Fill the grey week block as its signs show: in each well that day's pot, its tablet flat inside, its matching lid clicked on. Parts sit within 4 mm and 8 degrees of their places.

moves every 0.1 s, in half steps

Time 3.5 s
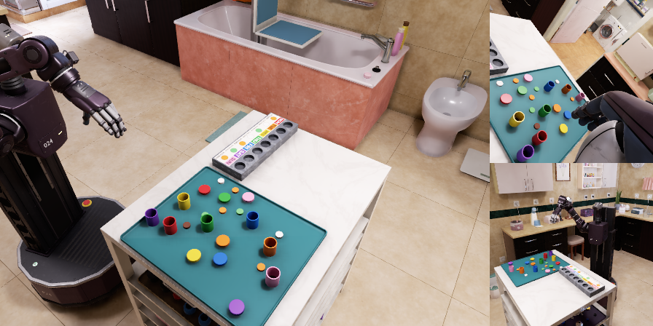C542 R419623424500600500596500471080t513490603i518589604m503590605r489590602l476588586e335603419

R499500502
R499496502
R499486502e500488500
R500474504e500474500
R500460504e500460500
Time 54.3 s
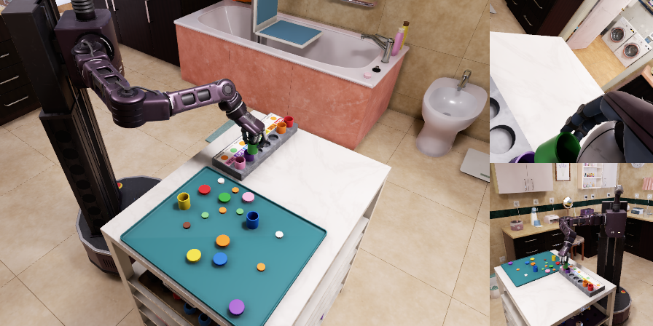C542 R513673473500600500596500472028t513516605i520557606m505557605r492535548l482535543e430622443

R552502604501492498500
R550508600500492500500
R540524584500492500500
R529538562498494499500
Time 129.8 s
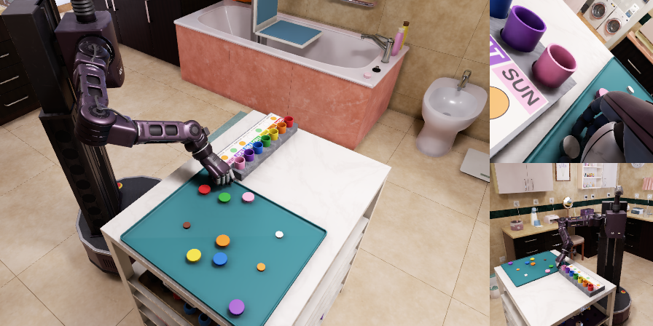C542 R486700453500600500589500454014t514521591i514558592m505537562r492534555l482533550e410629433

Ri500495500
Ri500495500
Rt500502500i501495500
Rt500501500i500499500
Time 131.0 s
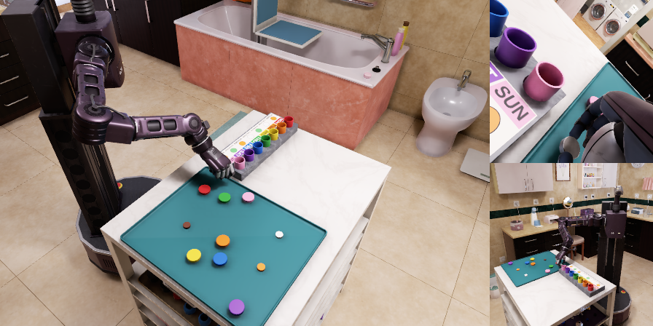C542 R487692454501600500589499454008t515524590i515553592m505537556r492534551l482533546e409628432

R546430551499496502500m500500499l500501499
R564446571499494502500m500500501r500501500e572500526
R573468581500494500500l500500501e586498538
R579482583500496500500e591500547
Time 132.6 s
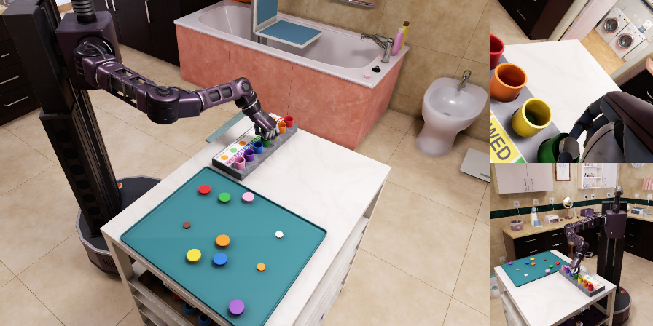C542 R523686493500600500592500462008t515523591i515553592m505537556r492535549l482534545e447632460

hold
hold
Rt500501500i500498500
R497496501t500500501i500499500r500500499l500500499
Rt500498500i500502500
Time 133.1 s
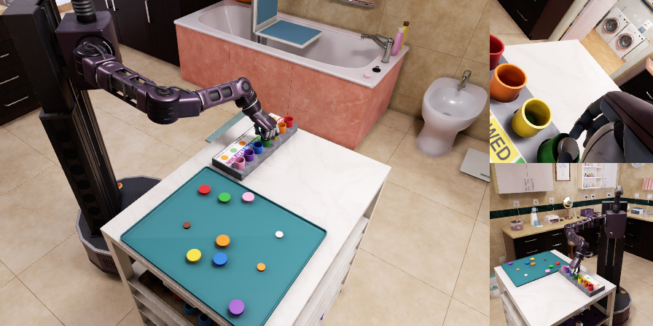C542 R523686493500600500592500462009t515523591i515553592m505537556r492535550l482534546e447632460

R499492502t500495499i500505499
R499476502t499493499i499509499m500500501r500500501l500500501
R502456496t499496500i499507500m500500503r500499504l500499502
R512444477m500500504l500498502
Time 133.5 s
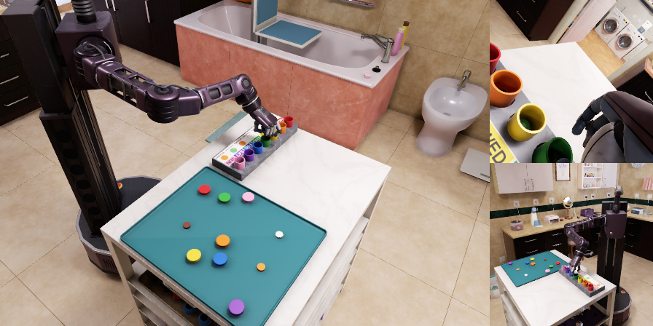C542 R523681492500600500592500462019t514517590i514561591m505537558r492535551l482534546e447630460

R527442456m500500504r500499504l500499502
R534462443m500500503
R534482448l500500501
R520496465l500500501
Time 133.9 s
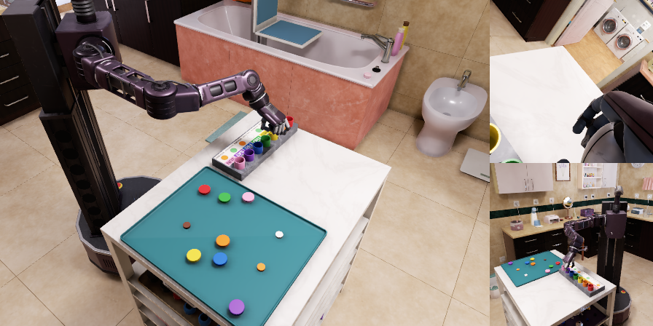C542 R529674483499600500592501462019t514517591i514562592m505537562r492534555l482532548e447627459

Rl500500502
hold
hold
hold
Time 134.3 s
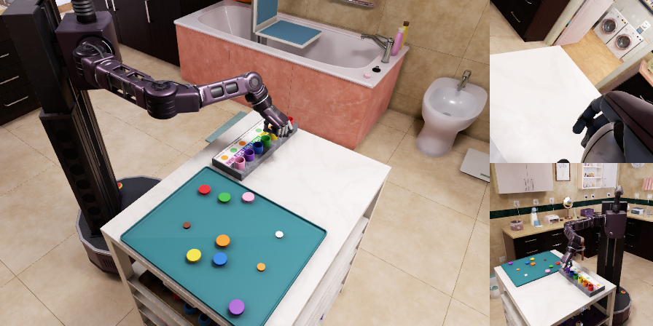C542 R530674481500600500592500462019t514517591i514562592m505537562r492534555l482532550e447627460

R495504513t499491502i499511503
R493510526t499486509i499518512
R494514533t499484512i499517512
R495514531t499488510
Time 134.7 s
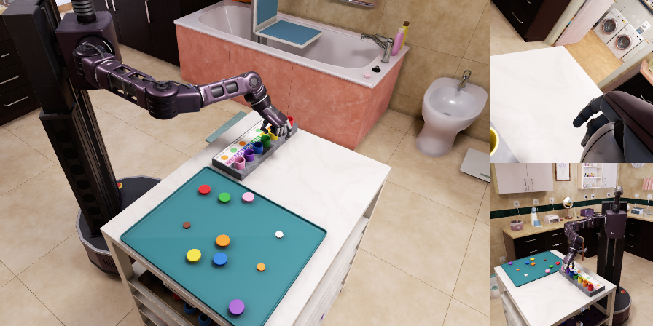C542 R530676484500600500592500462041t513504599i512579603m505537562r492534555l482532550e448628461

R496518525
R497522519t500498501
R501526512
R504526505
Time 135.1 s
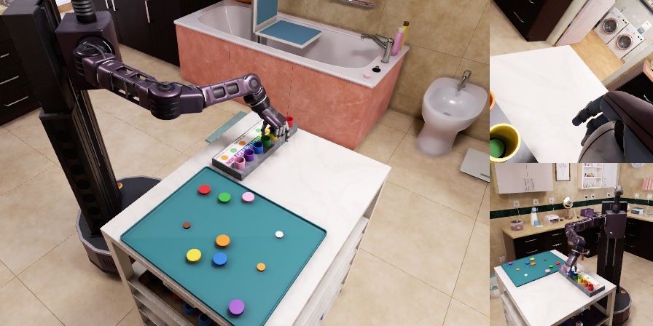C542 R530680488500600500592500462048t513498604i512581605m505537562r492534555l482532550e449630462

R504528500
R505526498
R504524500
R505518498
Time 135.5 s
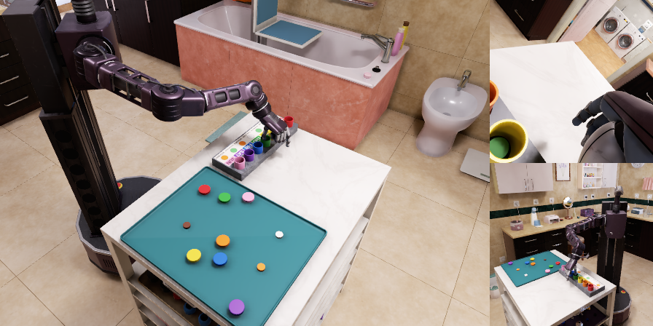C542 R531686488500600500592500462048t513498604i512581605m505537562r492534555l482532550e450632464

R504512500
R504506502
R503500508
R503498513
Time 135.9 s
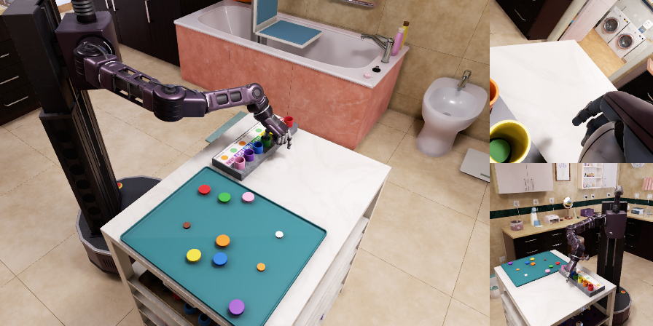C542 R532687488500600500592500462048t512498604i512581605m505537562r492534555l482532550e451633465

R502500514
R502500514
R499502511
R499498506
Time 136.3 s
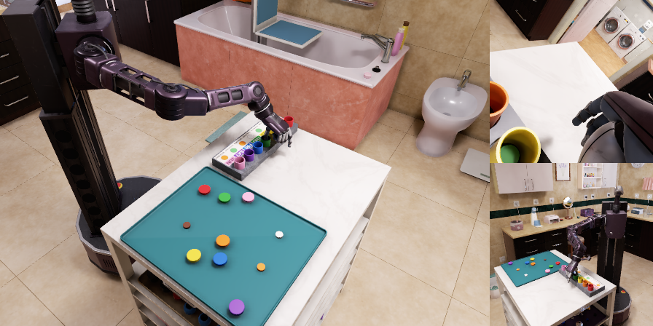C542 R533687490500600500592500462048t513498604i512581605m505537562r492534555l482532550e452633467

R498482504
R497458501
R493434487
R490424472
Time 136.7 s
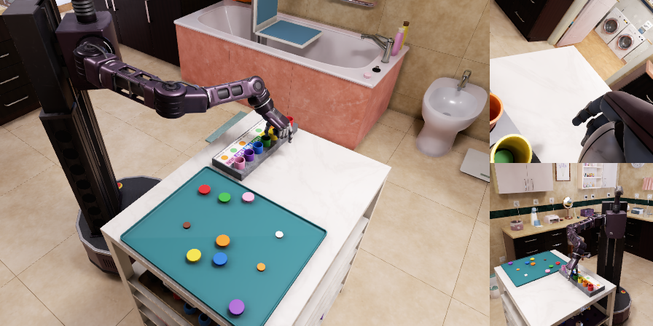C542 R533681490500600500592500462048t513498604i512581605m505537562r492534555l482532550e451630466

R485444454
R485472450
R489494465
hold
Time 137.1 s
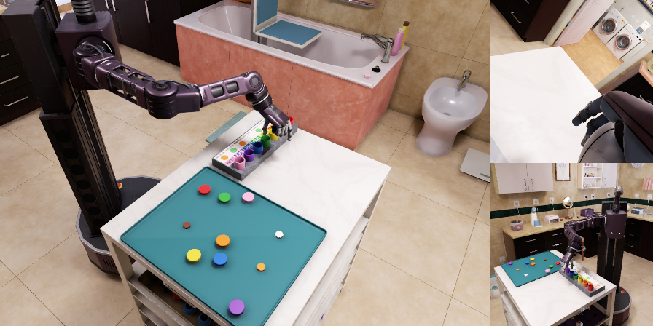C542 R531674481500600500592500462048t513498604i512581605m505537562r492534555l482532550e448627460

hold
hold
R493502487t500505497i500492493
R489506469t500511490i500488487
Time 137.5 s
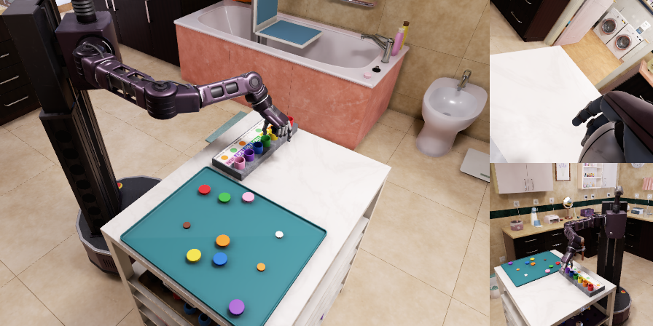C542 R530674480500600500592500462045t513499603i512578604m505537562r492534555l482532550e447627459

R484510449t500511487i501490487
R480512434t500509490i501492493
R477514418t500508495i500497498
R473516408t500505499i500495500
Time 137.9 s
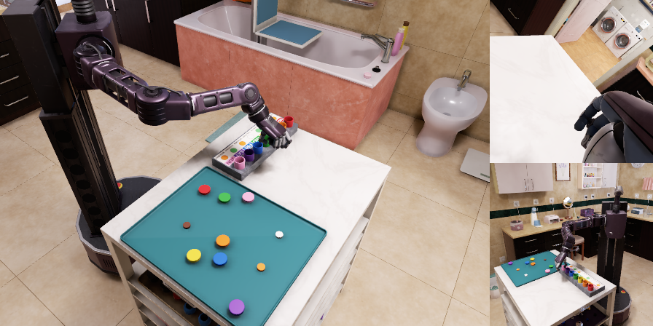C542 R527677468500600500592500462026t513513591i513566591m505537562r492534555l482532550e442628453

R472518407t500502499i500498499
R474518410t500503499i500496499m500500498r499500498l500501498
R478514425t500499500i500499500m500500501r499500500l501500500
R484510444t500501500i500497500m500500499r500500499l501500500
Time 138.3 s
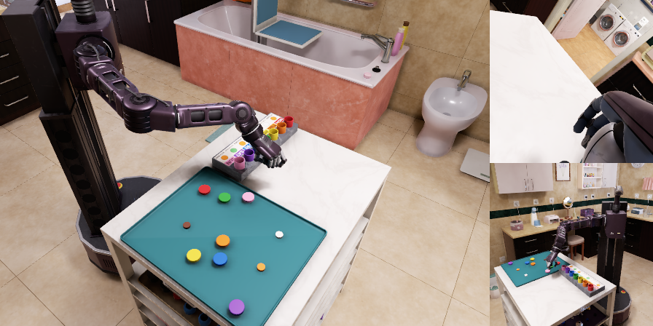C542 R523680450500600500592500462020t513516590i514562591m505537561r491534554l482533549e435629446

R491504470t500499500i500499500m500500501r500500501l500500501
Rt500503500i500497500m500500499r500501500l500500499
R497500501t501500500i500499500m500500501r500500501l500500501
Rt501503500i501497500m500500499r500500499l500500499
Rt501500500i500502500m500500501r500500501l500500501
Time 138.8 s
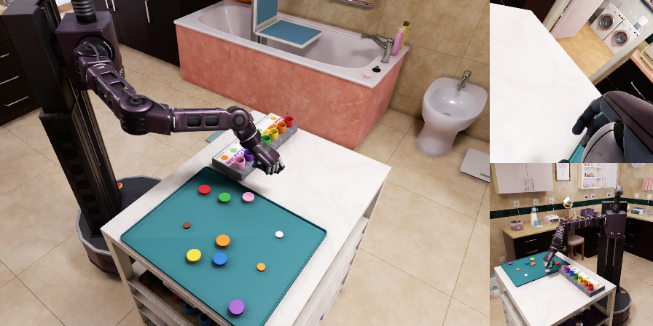C542 R522681446500600500592500462018t514517590i514559591m505537562r492534555l482533549e433630445

R499498502r500500501 B502497497
B508488487
B517475473
B524463460
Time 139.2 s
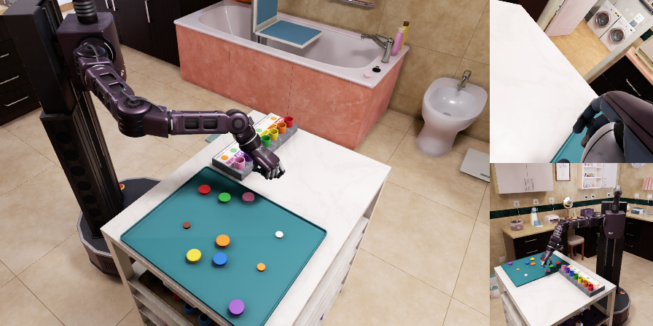C542 R521680437500600499591500458019t514517590i514562591m505537562r492534556l482533550e434630438

B529454452
B531450448
B530451449
B527458455
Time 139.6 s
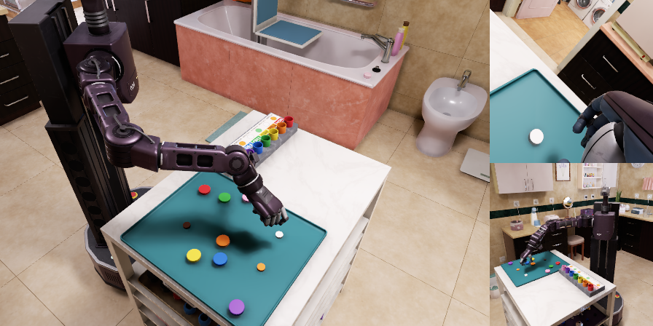C542 R520682395500600500584500445019t514517590i514562591m505537562r492534556l482533550e433630411

B521468466
B513480478
hold
hold
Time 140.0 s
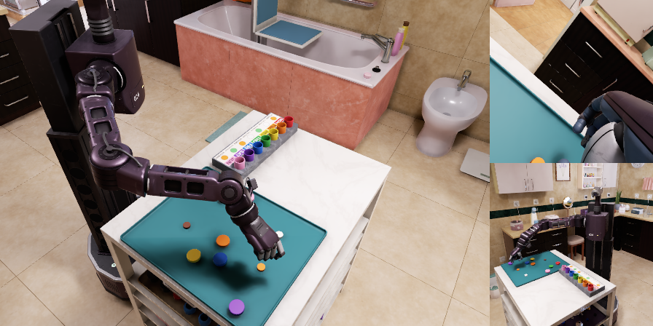C542 R517682375500600500580500439019t514517590i514562591m505537562r492534556l482533550e430629397

hold
hold
hold
hold
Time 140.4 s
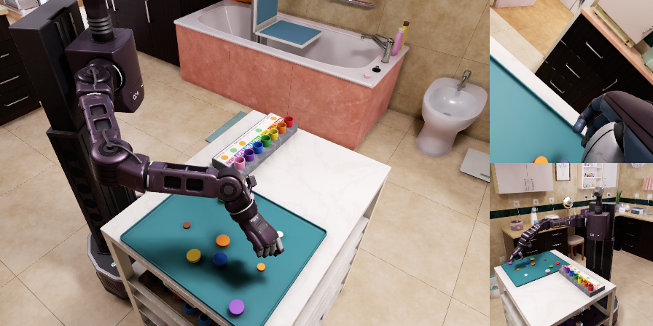C542 R517681376500600500580500440019t514517590i514562591m505537562r492534556l482533550e431630398

hold
hold
R496524498
R494552495
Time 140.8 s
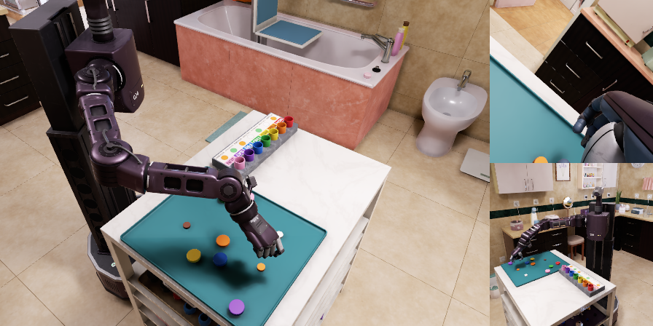C542 R516682376500600500580500440019t514517590i514562591m505537562r492534556l482533550e431630398

R494570495
R495568497
R496558500
R499544502
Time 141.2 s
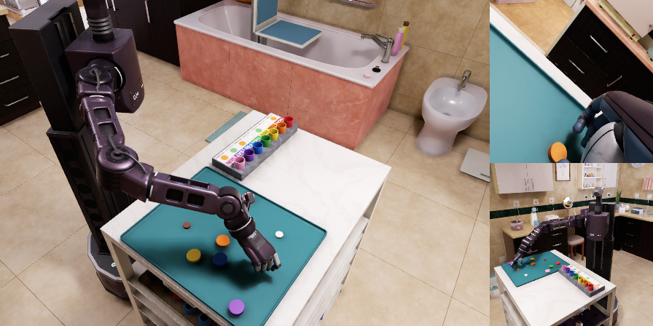C542 R516696375500600500580500440019t514517590i514562591m505537562r492534556l482533550e432635399

R499528502
R499516502
hold
hold
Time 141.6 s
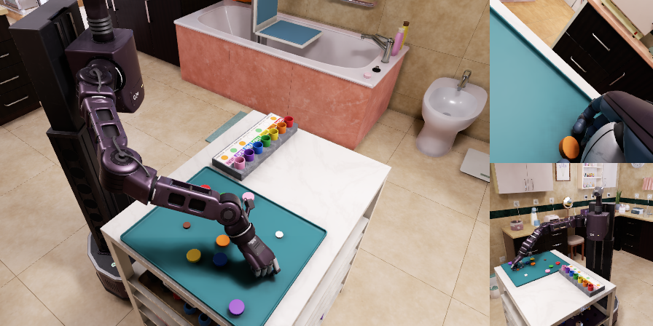C542 R516700375500600500580500440019t514517590i514562591m505537562r492534556l482533550e433637400

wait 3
Rt500505500i500496500
hold
Ri500496500
Rt500502500i500496500
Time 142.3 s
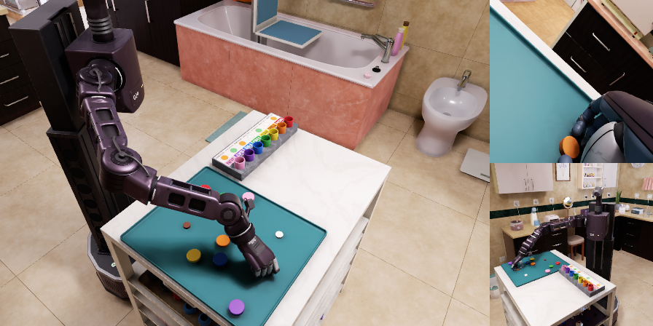C542 R516700375500600500580500440013t514521590i514558591m505537562r492534556l482533550e433637400

Ri500496500
Rt500498500i501496500
Rt500496500i501496500
Ri501496500
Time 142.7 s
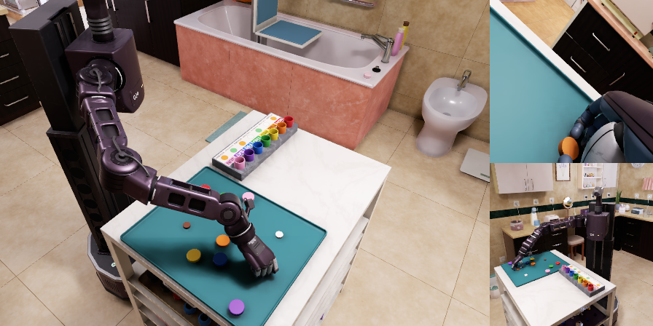C542 R516700375500600500580500440012t514520590i515553591m505537562r492534556l482533550e433637400

Ri500496500
Ri500496500
Ri500496500
Ri501495500
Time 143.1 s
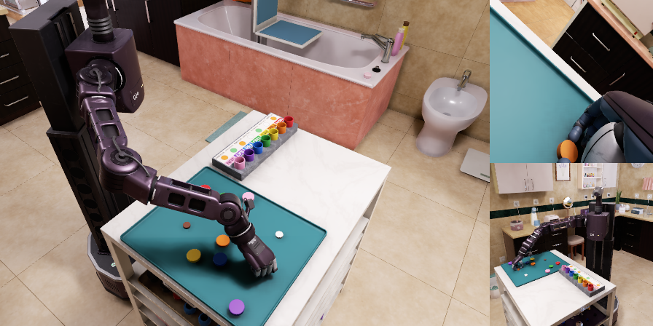C542 R516700375500600500580500440012t514518590i515549592m505537562r492534556l482533550e433637400

Rt500503499i500499499m500500499r500500499
Rt500504499i500499499m500500497r500500498l501500498
R499490502t500505499i500498498r500500497
R499474502m500500497l501500498
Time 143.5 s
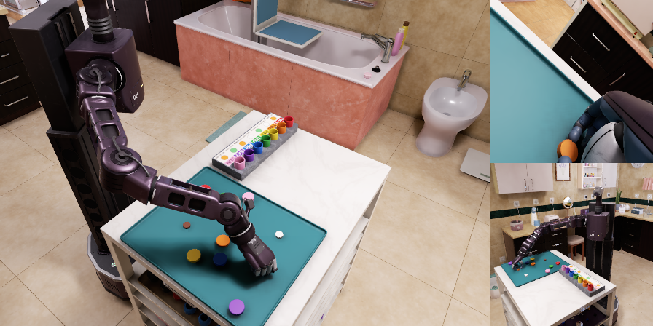C542 R516700375500600500580500440010t514520591i515550592m505537560r492534554l482533549e433636400

R500452509500498500500t500502499m500500497r500500498l500500498
R502430519500492500500r500501498
R507424544500488500500l500501499
R514428573500486500500l500501499
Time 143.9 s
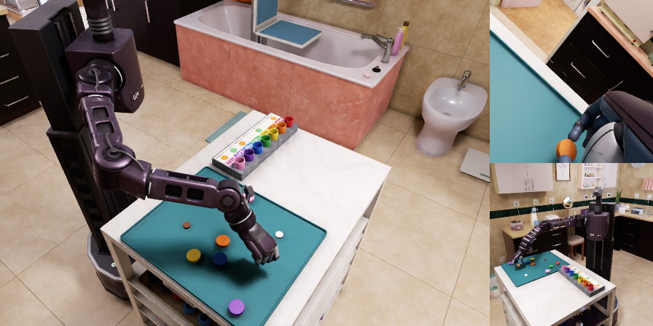C542 R516688378500600500582500443010t514521591i515550592m505537557r492535551l482533547e430632398

R519446598500484500500
R522468610500482500500
R524484616500482500500
R524494618500484500500i501495498
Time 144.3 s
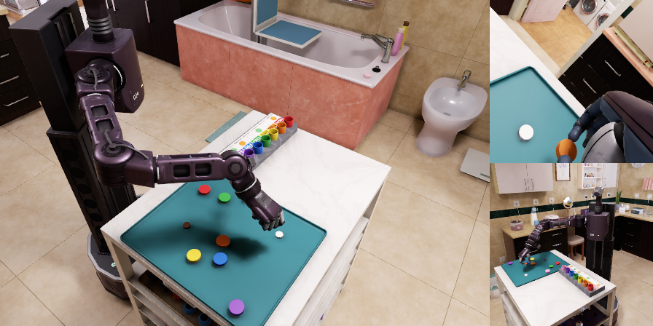C542 R520681398500600500588500453010t514521591i515550592m505537557r492535551l482534546e433630399

R525498621500484500500t500502499r500500499
R524498618500484500500m500500499e543496522
R524498618500482500500t500501499e547496527
R523498617500482500500t499502499
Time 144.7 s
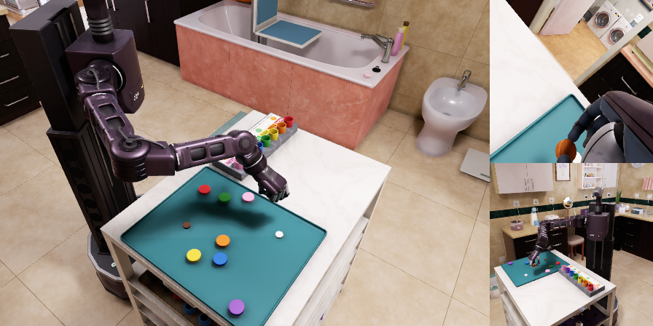C542 R525681421500600499593500463010t514521591i515550592m505537556r492535550l482534546e441630403

R523500617503482499500t499501499
R524500618503484499500
R524500618500484500500m500500501
R524498620500484500500
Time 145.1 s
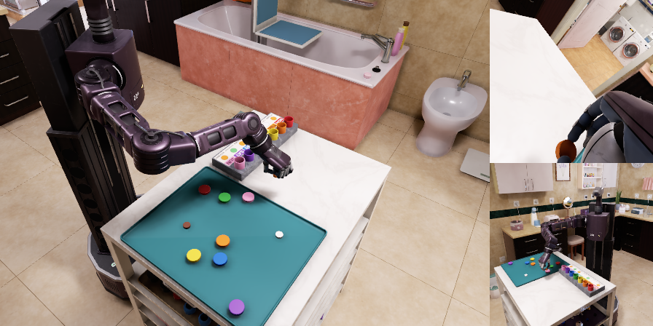C542 R530681444500600500596500474010t514520591i515549592m505537556r492535550l482534546e451631411

R524498620500482500500
R523498617500482500500
R523498617500482500500
R523498617500484500500
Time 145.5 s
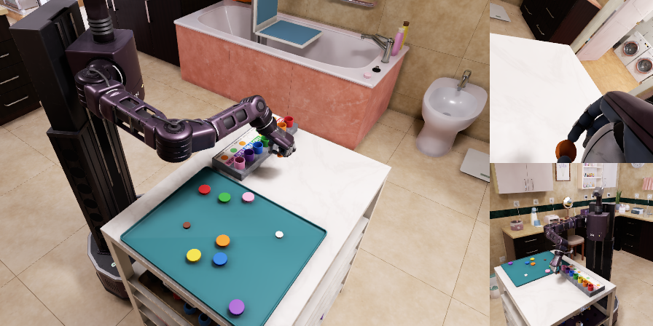C542 R534681467500600500599500485010t514520591i515549592m505537557r492535550l482534546e462632423

R524498618501484498500
R524500620501484498500
R524500620501482498500
R523498617500482500500
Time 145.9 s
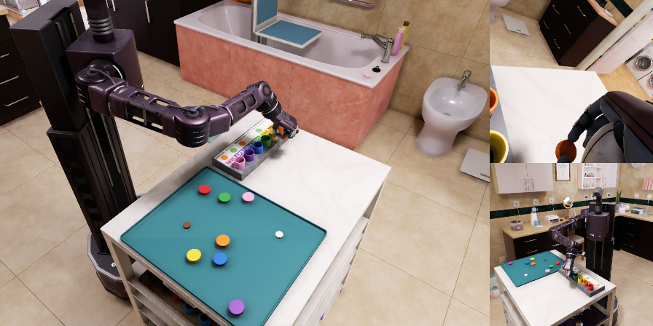C542 R539681490500600500600500496010t514520591i515549592m505537557r492535550l482534546e471633439

R523498617500484500500
R523498617500484500500
R521502612501484498500
R518506597499486497500
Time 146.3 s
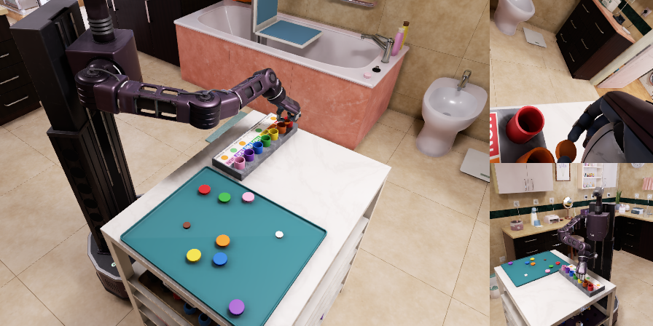C542 R544681513499600500600501508010t514520591i515549592m505537557r492535550l482534546e476633459

R513516570501490498500t500503498
R508524538501494498500m500500499
R502522514501496498500t500502498
R499514502i500496498
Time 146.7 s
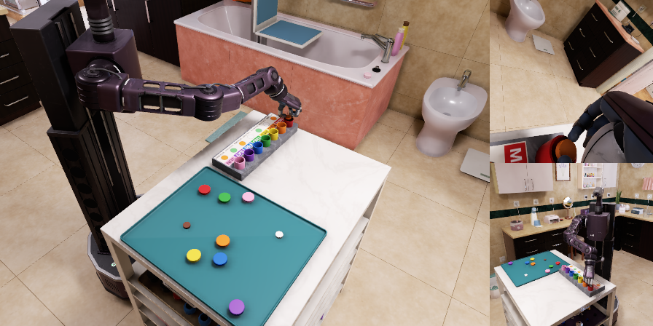C542 R546685522500600500599500513010t514521591i515550592m505537556r492535550l482534546e477635468

Rm500500501
Ri501496498
R497498501
hold
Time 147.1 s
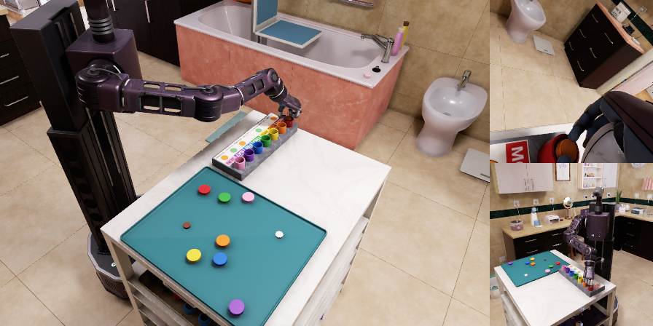C542 R545685522501600500599499513010t514521591i515550592m505537557r492535550l482534546e476635468

R503498499
R505498498
R504498500
hold
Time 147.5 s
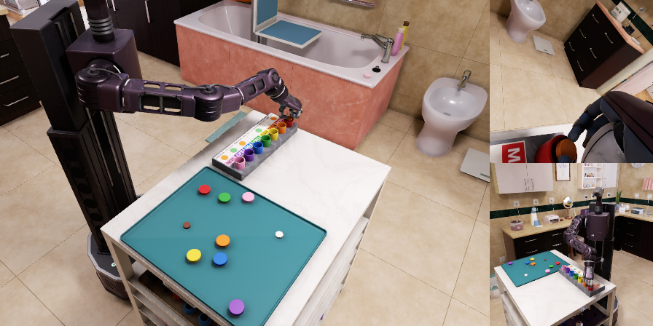C542 R546685522500600500599500513010t514521591i515550592m505537557r492535550l482534546e476635469

hold
hold
R499498502t500501500i500498499
R499496502t501500500i500499500
Rt500498500i500502500
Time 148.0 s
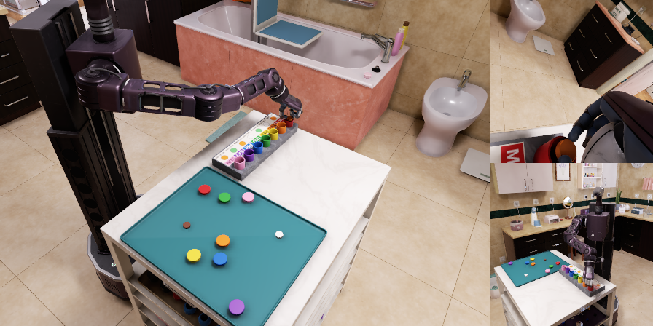C542 R547685522501600500599499513010t514521591i515550592m505537557r492535550l482534546e476635469

R497494501t499495500i500505500
R498480499t499492500i499513499m500500501r500500501l500500501
R504460497t499497500i498510500m500500503r500499502
R522444489t500501499i499506499m500500504r500499504
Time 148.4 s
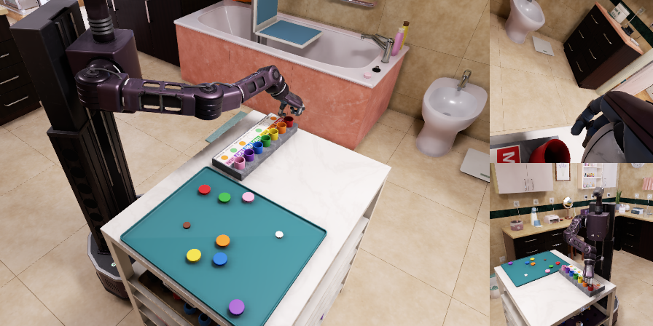C542 R547682522501600500599499513022t513514591i514560592m505537559r492534551l482534547e477633469

R541442478l500500501
R552460473t500502500m500500502l500500501
R552482473r500500501l500500501
R533496483r500500501l501499503
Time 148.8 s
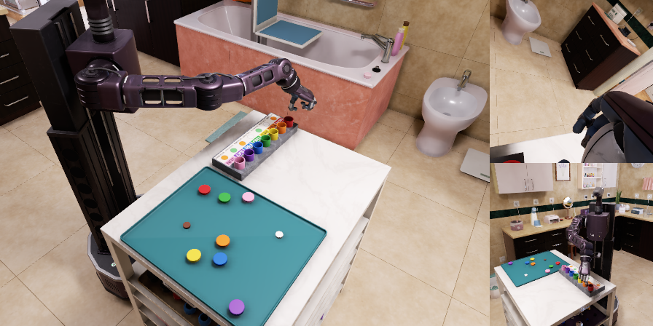C542 R556674517500600500599500513019t513517591i514562591m505537562r492534554l482534548e477629475

hold
R500498500498500499500l500500501
hold
hold
